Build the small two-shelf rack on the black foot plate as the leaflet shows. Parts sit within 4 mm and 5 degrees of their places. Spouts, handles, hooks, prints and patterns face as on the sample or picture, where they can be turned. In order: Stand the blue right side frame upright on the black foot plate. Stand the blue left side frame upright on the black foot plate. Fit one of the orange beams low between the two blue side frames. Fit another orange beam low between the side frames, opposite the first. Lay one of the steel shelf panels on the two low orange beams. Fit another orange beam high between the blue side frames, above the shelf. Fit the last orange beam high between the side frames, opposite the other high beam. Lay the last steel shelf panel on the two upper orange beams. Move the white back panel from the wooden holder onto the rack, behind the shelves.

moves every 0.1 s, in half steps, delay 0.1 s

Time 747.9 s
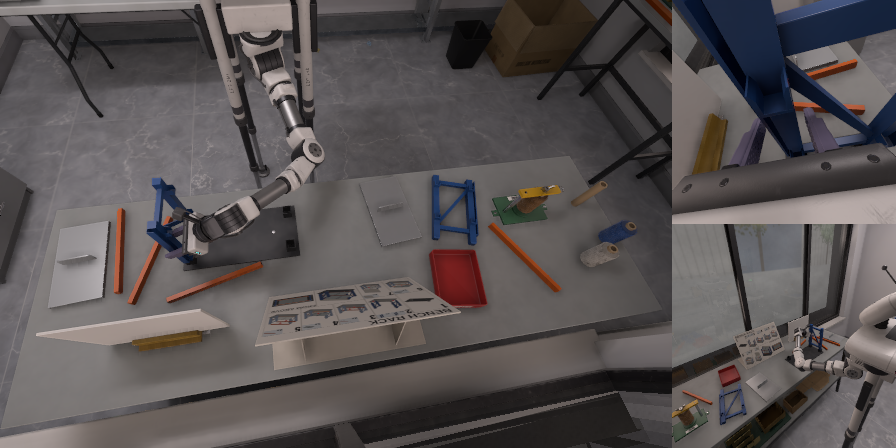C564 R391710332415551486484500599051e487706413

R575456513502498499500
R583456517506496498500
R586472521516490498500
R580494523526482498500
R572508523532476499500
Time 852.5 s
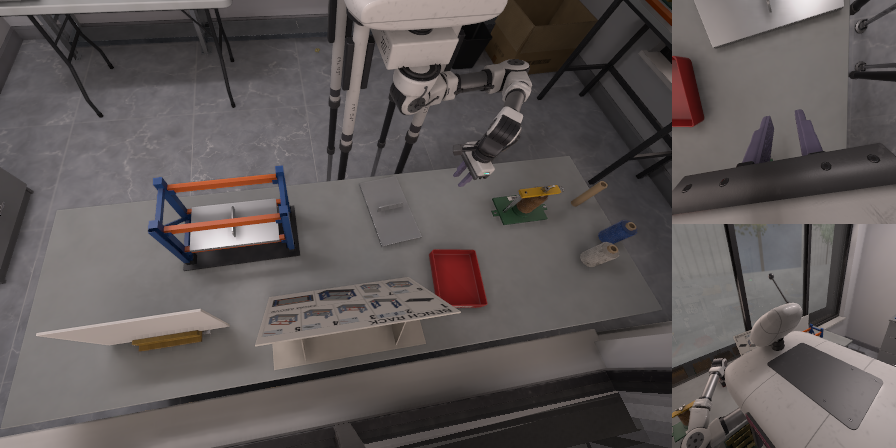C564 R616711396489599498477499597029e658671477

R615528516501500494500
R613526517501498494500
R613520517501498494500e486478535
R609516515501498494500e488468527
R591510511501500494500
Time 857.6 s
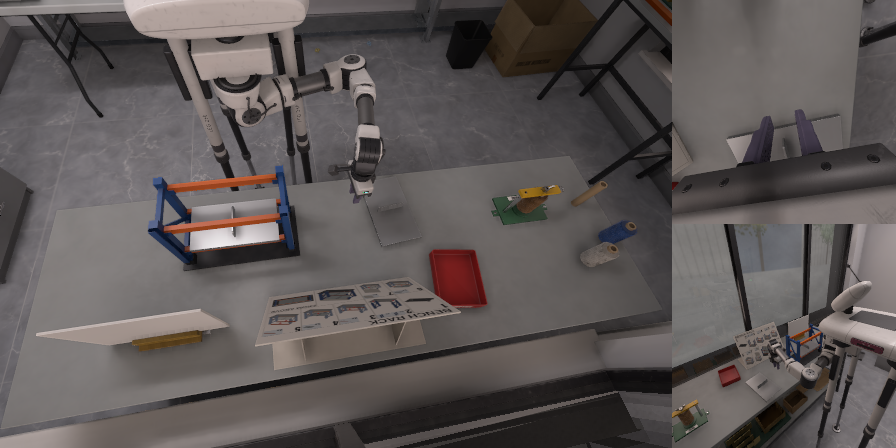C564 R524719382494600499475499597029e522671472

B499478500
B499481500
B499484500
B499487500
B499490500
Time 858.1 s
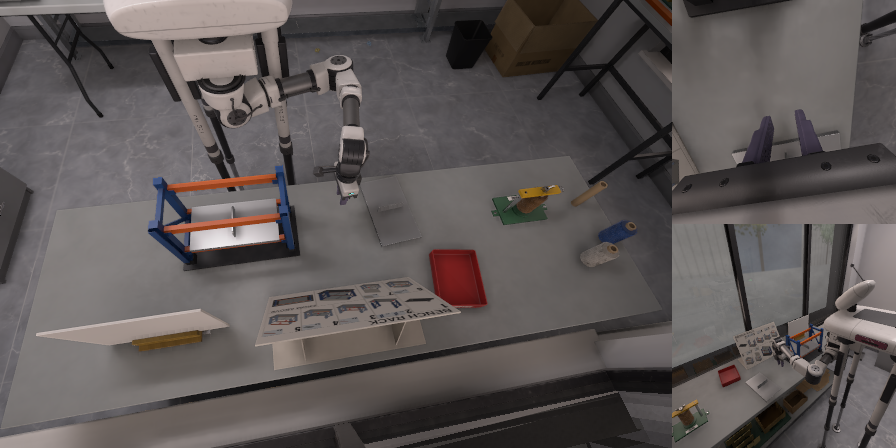C564 R514719380494600499475499597029e510671470

B500493500
hold
hold
hold
hold
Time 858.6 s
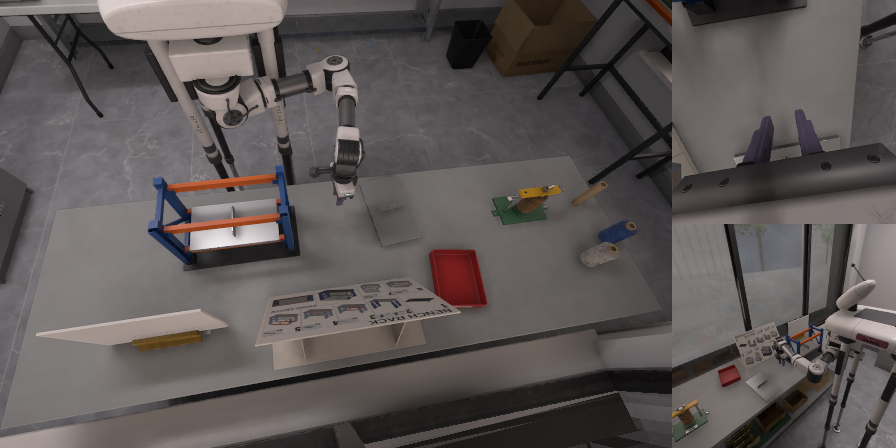C564 R512719380494600499475499597029e508671470

hold
R521500502
R546504505
R573510510500500497500
R588516511
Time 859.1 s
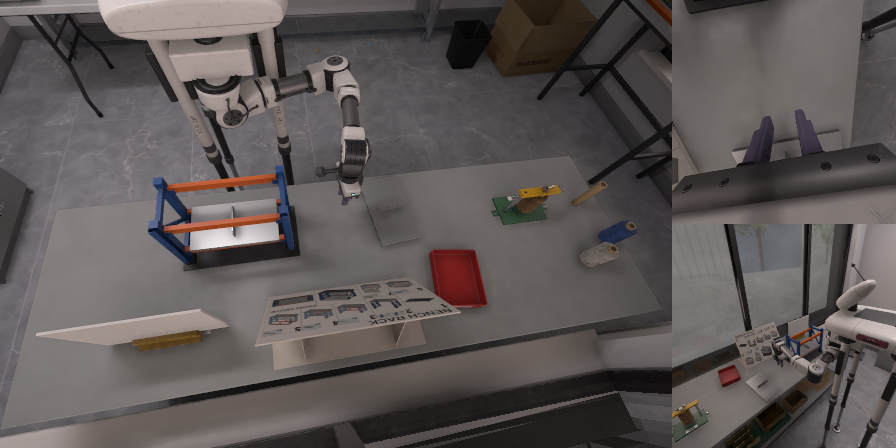C564 R520720380495600499475500597029e508672469

R597518512501498494500
R600518513
R600516513501500494500
R600516513
R597516509502500496500
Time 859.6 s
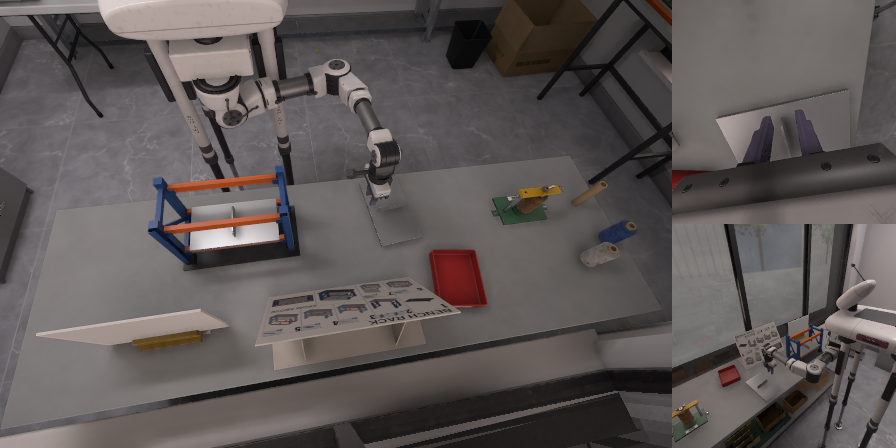C564 R542724383497600500475500597029e509673467

R593516510502498496500
R573514507
R550508507499500496500
R525504504
hold
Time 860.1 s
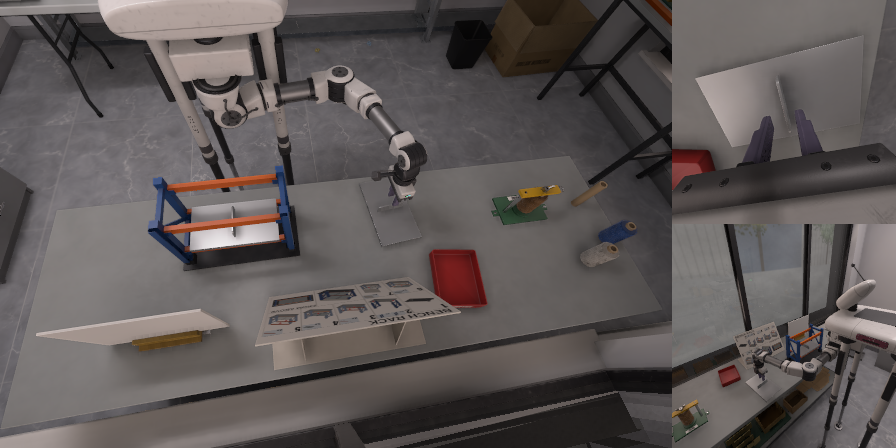C564 R561727385500600500474500597029e512674460

hold
hold
R500518500
R500536500501498502500
R497546500
R499542498
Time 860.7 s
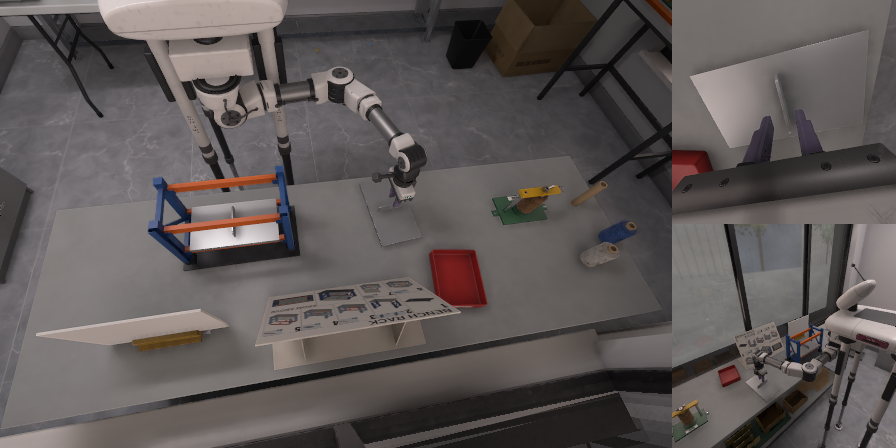C564 R561732385499600501473499596029e512676460

R498540501
R498538501
R500534500
R502528499
R500518500
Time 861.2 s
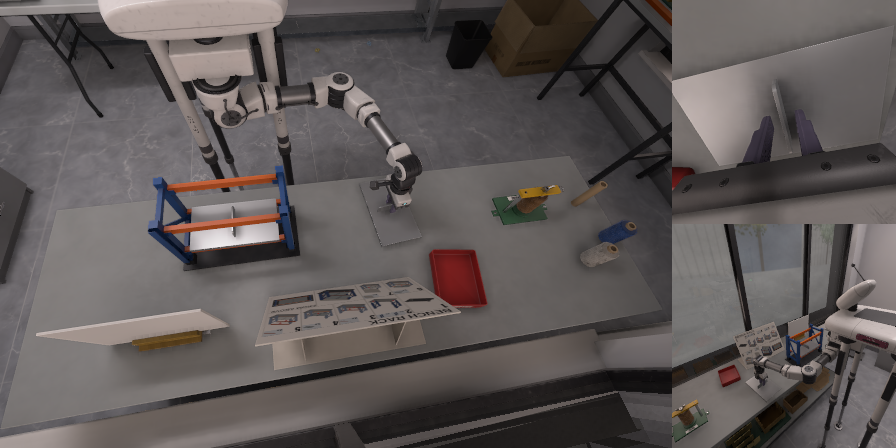C564 R561741385499600501473499596029e512681460

hold
hold
R500500500500500500471
hold
hold
hold
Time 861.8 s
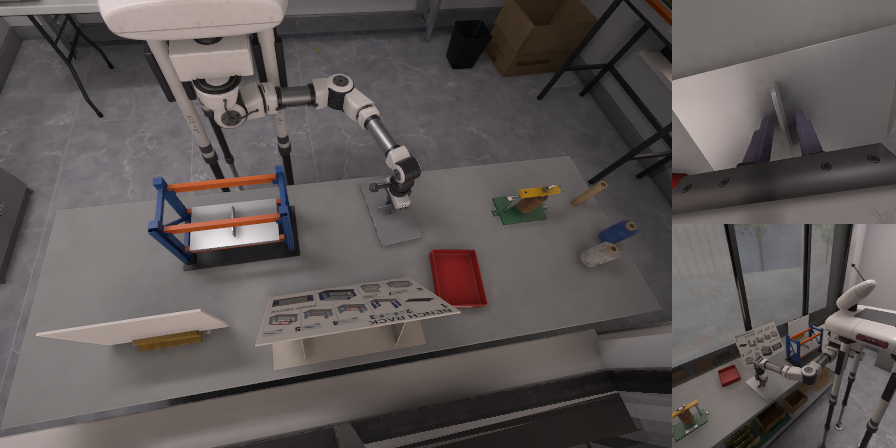C564 R561743385499600501473499596025e512681460

hold
hold
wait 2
R496474498
R488446497
R471414494e499464508
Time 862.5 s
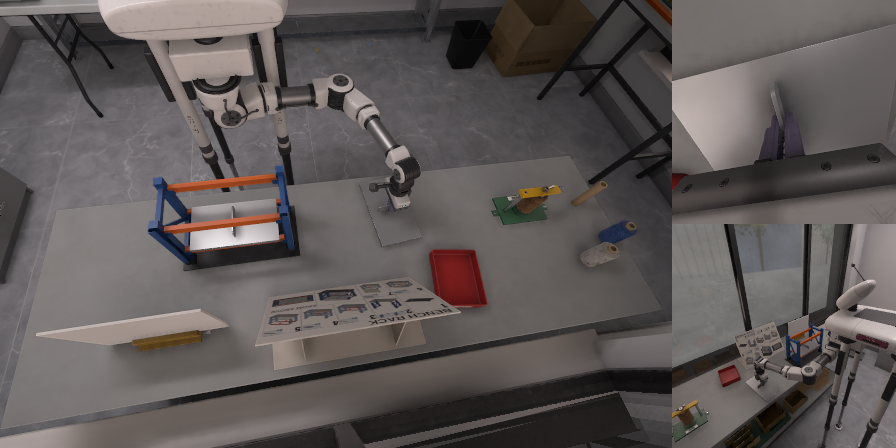C564 R561742385499600501473499596004e512681460

R455398494
R444390492
R441392492
R437394493500494500500
R435394494500488500500e485432514
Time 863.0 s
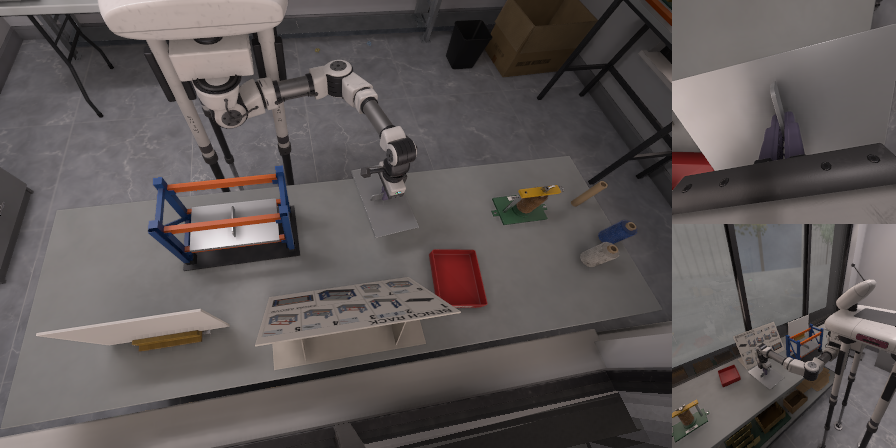C564 R550718383500600501473499596004e510669463

R431396495498478501500e479418516
R426400495498470501500e476422515
R423404498498464501500e475432514
R420406497498462501500e476438511
R416410495497462500500e473438510
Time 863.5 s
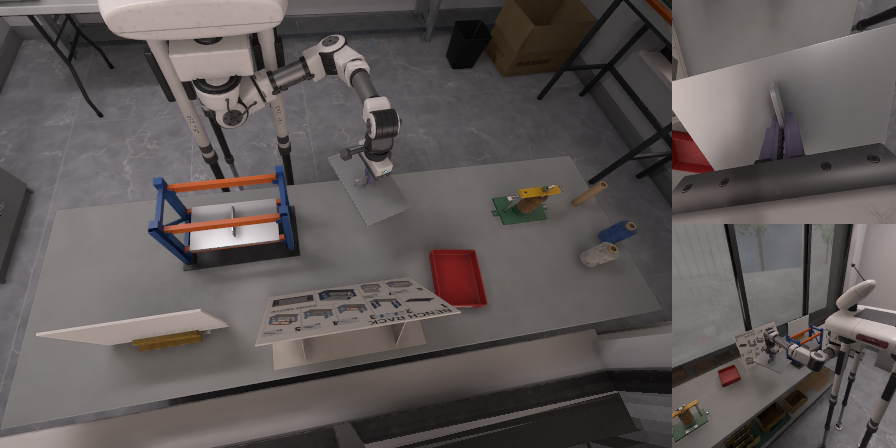C564 R530691382500600500451500587004e504649468

R410414497497464500500e473444510
R406422498498464501500e485470504
R402426499498464501500e494484499
R398434497497462502500e500494493
R392440496497462502500e500490487
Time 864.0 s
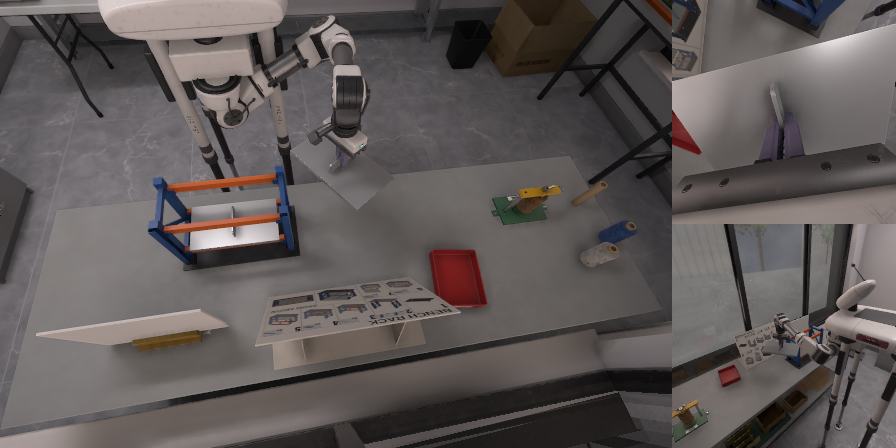C564 R510672382501600498428502569004e501641469

R388450494497464502500e509498476
R386460491498464501500e512494469
R384472485498464501500e516496455
R381480482497462502500e517492442
R381490475497462502500e517490432
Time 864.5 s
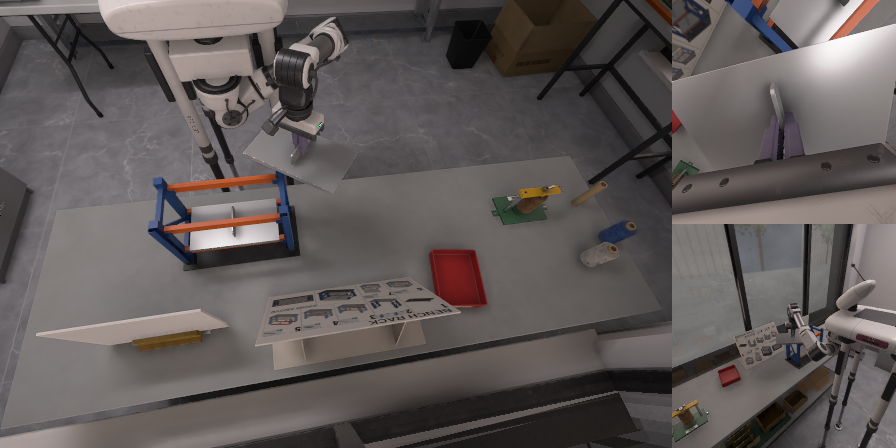C564 R482661381501600497410503543004e502639463

R382498469498464504500e516488418
R384508459498464504500e517492400
R388514454498464504500e514496382
R393520445497464502500e503488380
R399526439497464502500e490482380
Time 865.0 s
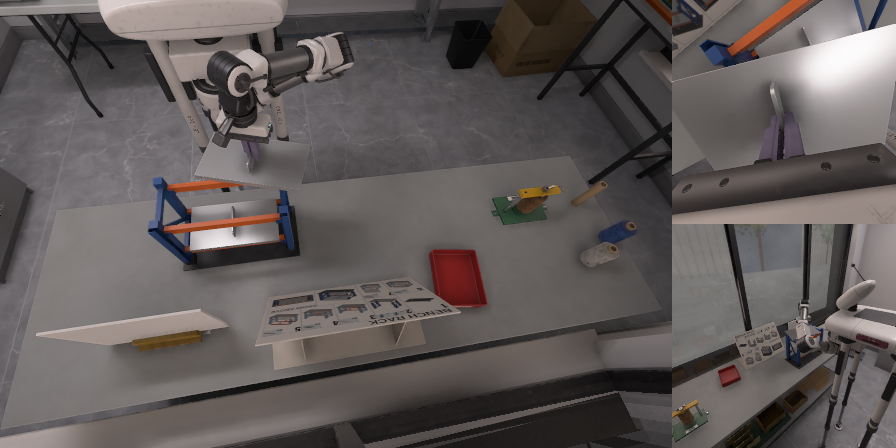C564 R453662373501600495401502511004e506636440

R408534434497464502500e481478392
R421542439498468504500e483494398
R452548459497480502500e493512430
R478548481
R495532496
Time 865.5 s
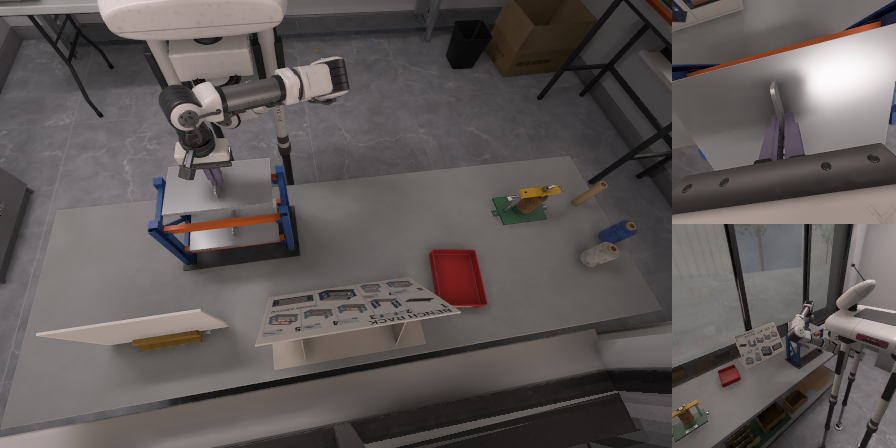C564 R432671359502600494401501484004e502634415

hold
hold
hold
R502512496
R502524493501500502500
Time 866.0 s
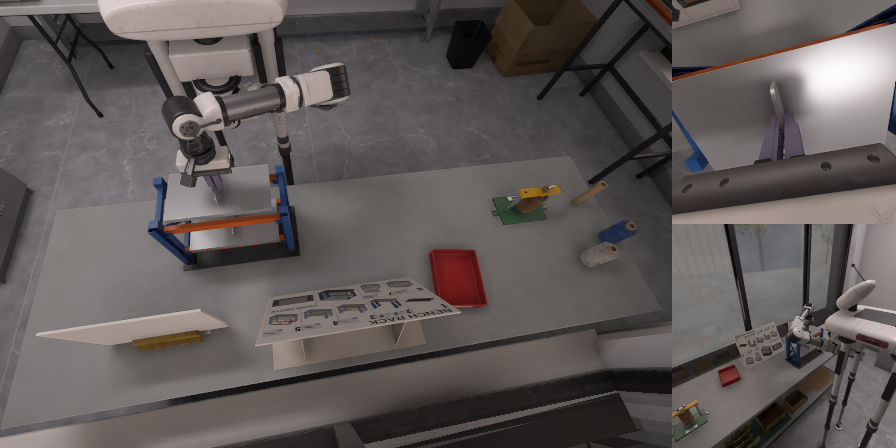C564 R432676359501600493401500484004e503636414

R501528492
R500522493
R501512492
R503504490
R501500492
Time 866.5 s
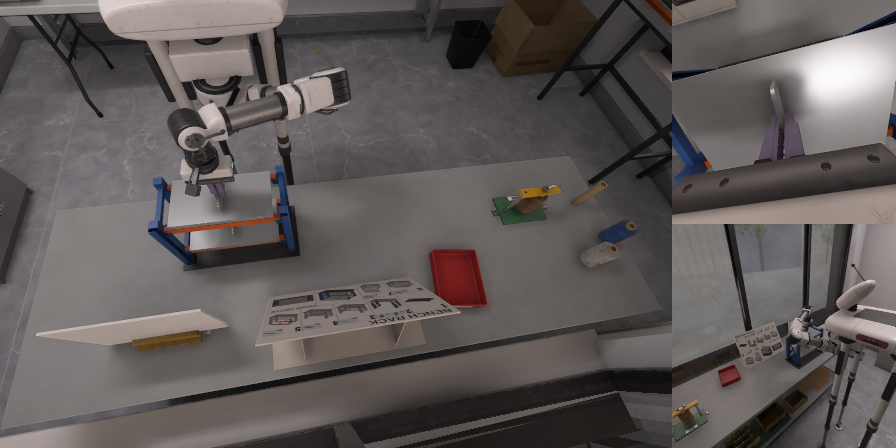C564 R432682357501600494401500484004e504638413

hold
hold
hold
R500498500500500500500
R500500500504500499500
R500502497508500501500
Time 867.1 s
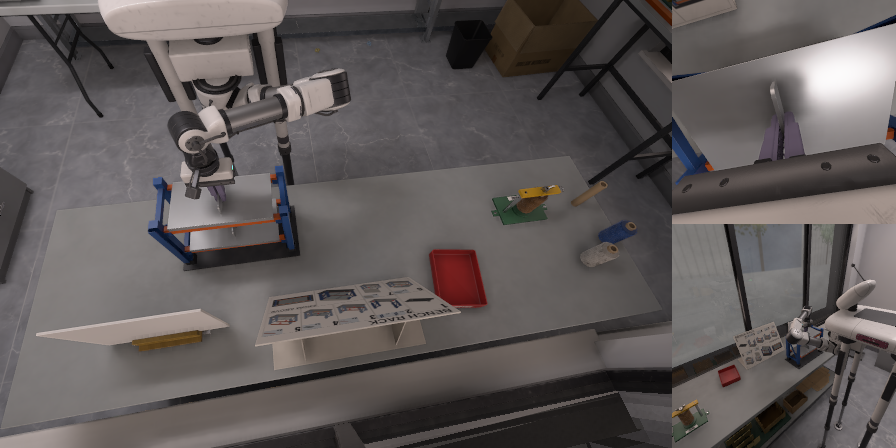C564 R432682356500600494401500484004e503638412

R500504497508500501500
R500504500507500502500
R500506503
R500506503
R501506502
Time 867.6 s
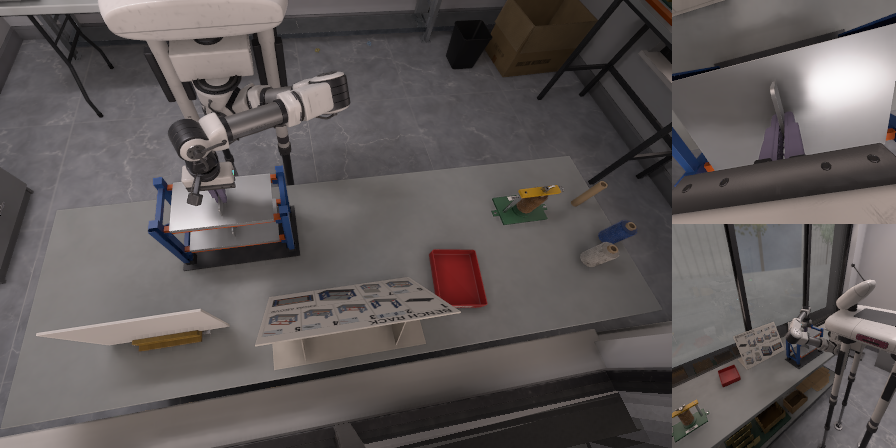C564 R432684356500600501401500484004e503639410

R500506500
R500498500500500500500
R500496500
hold
hold
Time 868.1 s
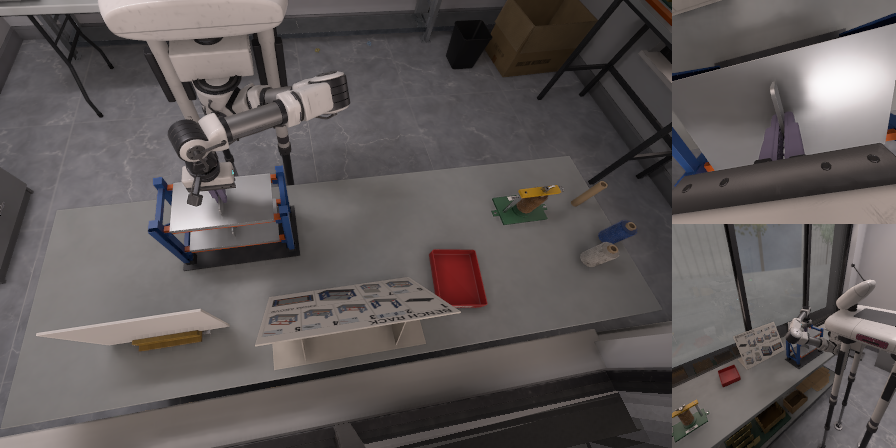C564 R432684356500600501401500484004e503639410

hold
hold
R500498500500500500515
hold
hold
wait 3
